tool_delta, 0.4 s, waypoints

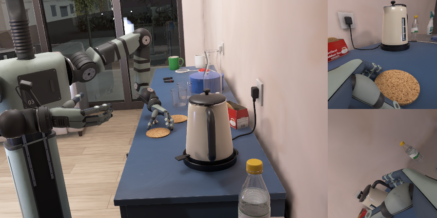R -199 240 819, 58 -15 80, 81 24 -54, 81, tips 13 -10 103, 18 89 104, 3 90 105, -11 90 102. L -63 513 1296, -22 66 -71, -90 15 42, 81, tips 13 11 103, 18 -88 105, 3 -90 106, -10 -90 102. Camera 1390, -3 32 95, 100 8 0

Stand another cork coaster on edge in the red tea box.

R500500500500500500500 L515488523501500499500t500500501i500499500m500500500r500500500
